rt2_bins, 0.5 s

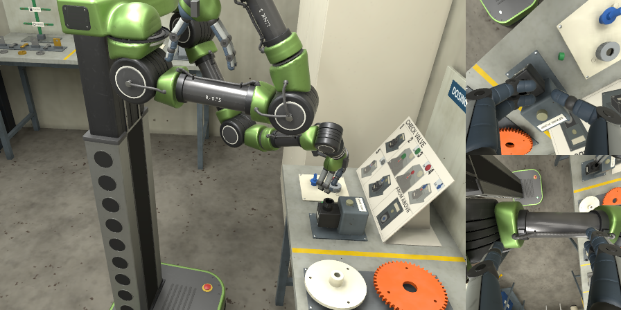R 237 -246 1489, 0 0 -100, 100 0 0, 126, tips 0 -74 146, 12 74 147, -12 74 147. L 602 42 982, 0 1 -100, 53 85 1, 21, tips 0 19 130, 12 -18 131, -12 -18 130. Base. Camera 481 -1117 1802, -15 83 -53, 98 20 3

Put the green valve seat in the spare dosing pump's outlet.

0 128 129 128 128 128 128 0 128 128 128 128 128 128 128 128 128 125 166 87 128 128 130 200 128 128 128 128 128 128 128 128 128 128 128 128
